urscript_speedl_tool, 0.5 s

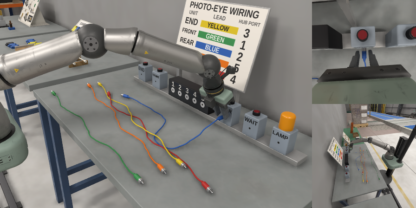R 239 502 943, 33 90 28, 63 1 -77, 27. Base. Camera 573, 0 44 90, 100 0 0

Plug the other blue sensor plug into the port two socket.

speedl(in_tool([-0.012, -0.087, -0.079, 0.27, -0.04, -0.61]), a=5)
rq_move(193)
set_base([0.000, 0.000, 0.000])
